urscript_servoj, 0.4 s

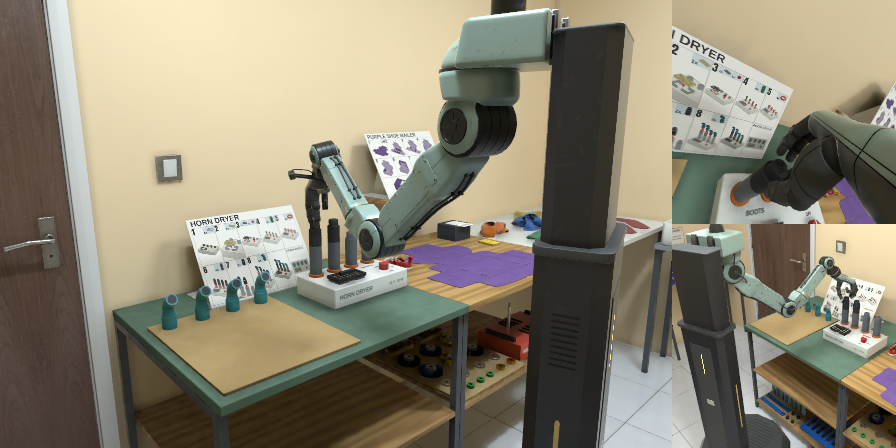R joints 25 42 89 -15 -93 15, 709 -339 258, 2 -5 -100, 68 -73 5, 42, tips 20 25 148, 31 87 150, 8 87 150, -14 48 79. Torso joints 609. Base. Camera -232 968 584, 54 -82 -21, -84 -55 -2
servoj([0.4439, 0.7301, 1.5562, -0.2556, -1.6251, 0.2680])
rq_move(161)
set_thumb([0.020, 0.025, 0.148])
set_index([0.031, 0.087, 0.150])
set_middle([0.008, 0.087, 0.150])
set_ring([-0.014, 0.048, 0.079])
set_torso([0.609])
set_base([0.000, 0.000, 0.0000])

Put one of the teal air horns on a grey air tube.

servoj([0.3869, 0.7143, 1.6316, -0.2413, -1.6332, 0.2065])
rq_move(139)
set_thumb([0.020, 0.020, 0.148])
set_index([0.031, 0.092, 0.150])
set_middle([0.008, 0.092, 0.150])
set_base([0.000, 0.000, -0.0002])
